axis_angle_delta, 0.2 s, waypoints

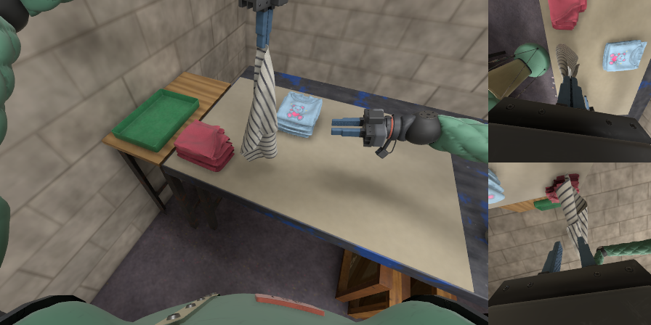R 609 -275 1089, 28 93 -23, -96 29 0, 30. L 662 -48 1307, 0 0 -100, 74 -68 0, 2. Base. Head 0 52. Camera 138 -5 1522, 62 0 -79, 0 -100 0

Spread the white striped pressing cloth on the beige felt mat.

right position: 0.2 0.5 0.0; rotation: 0.21 0.05 0.98 3.1
left position: -0.2 0.0 -0.1; rotation: 0.00 0.01 -1.00 7.2; gripper: 0.0
base: 0.0 0.0 0.0
